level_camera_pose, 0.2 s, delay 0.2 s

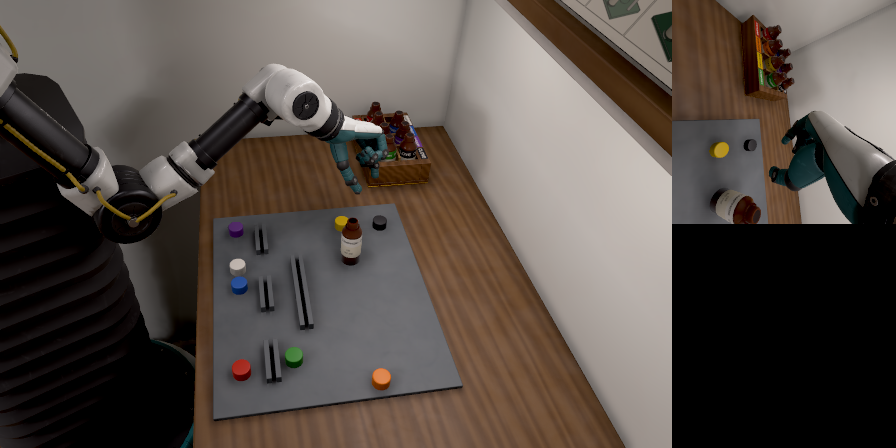R 72 603 790, 36 90 -27, 59 0 81, 25, tips 15 19 125, 15 74 125, 7 44 74, -10 40 66, -21 39 60. Base. Camera 735, 2 67 74, 100 -3 0
R518651447536590473559500581025t500500500i500500500m500500500r500500500l500500500 B500500500

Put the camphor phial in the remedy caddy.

R512652429540587471559500581025
